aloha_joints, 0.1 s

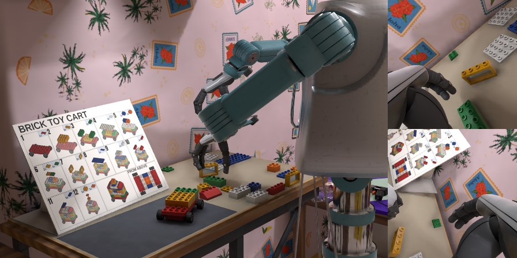R joints 64 58 -72 122 47 -64 47, 460 -201 204, 0 0 -100, 94 34 0, 75, tips 15 2 124, 24 92 126, 7 92 126. L joints 56 7 -91 92 16 -78 79, 419 -65 66, -1 0 -100, -98 22 1, 74, tips 15 -2 124, 24 -91 125, 6 -91 125. Torso joints 383. Base. Camera -129 1506 585, 35 -91 -23, -93 -36 -2
[0.978, 0.117, -1.581, 1.611, 0.279, -1.364, 1.378, 0.77, 0.015, -0.002, 0.124, 0.024, -0.091, 0.125, 0.006, -0.091, 0.125, 1.125, 1.016, -1.255, 2.134, 0.816, -1.125, 0.827, 0.78, 0.015, 0.002, 0.124, 0.024, 0.092, 0.126, 0.007, 0.092, 0.126, 0.383, 0.000, 0.000, 0.000]

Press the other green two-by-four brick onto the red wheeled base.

[0.975, 0.116, -1.583, 1.607, 0.273, -1.358, 1.380, 0.77, 0.015, -0.002, 0.124, 0.024, -0.092, 0.125, 0.006, -0.091, 0.125, 1.125, 1.013, -1.255, 2.133, 0.815, -1.128, 0.830, 0.77, 0.015, 0.002, 0.124, 0.024, 0.092, 0.126, 0.007, 0.092, 0.126, 0.382, 0.000, 0.000, 0.000]
